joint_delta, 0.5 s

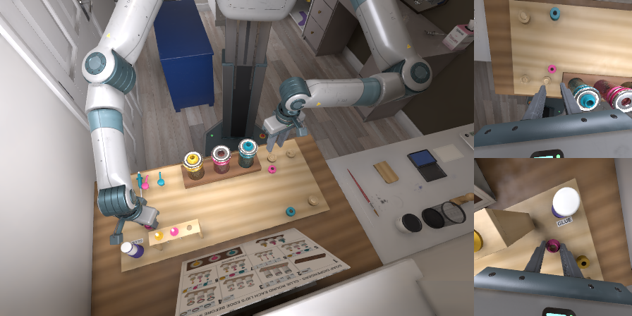R joints 60 28 -76 41 72 -70 28, 730 -371 863, 0 0 -100, -26 -97 0, 37. L joints 61 29 -85 114 63 -92 -68, 479 84 989, -1 0 -100, 47 -88 -1, 37. Torso joints 929. Base. Camera 911 -105 1656, -49 6 -87, 2 100 5

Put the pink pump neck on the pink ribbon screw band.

R501502500504500497502463 B500500500
